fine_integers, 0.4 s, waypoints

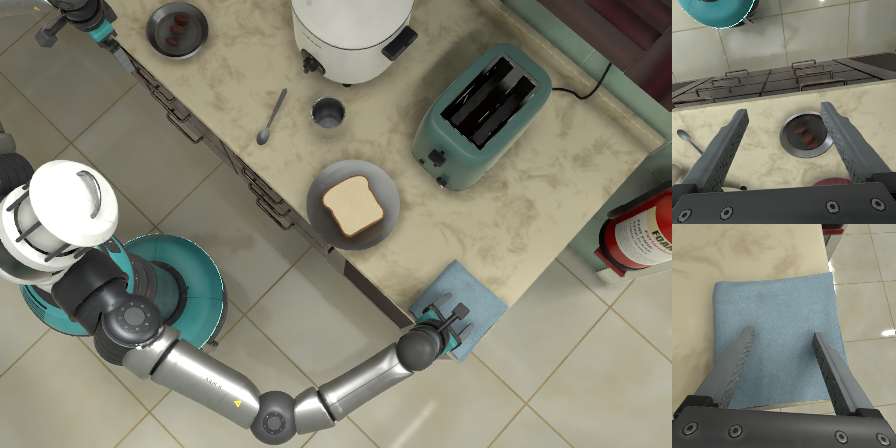R 491 -565 823, 59 -8 -80, -13 -99 1, 64. L 334 266 988, 0 0 -100, 0 100 0, 80. Camera 239 -454 2188, 14 14 -98, 72 -69 1
49053,-56537,82312,29303,-1935,9747,6422,33399,26568,98840,1,31415,2,8000

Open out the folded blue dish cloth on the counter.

49255,-60269,84346,28672,-1653,10099,2659,33371,26576,98851,12,31408,1,8000
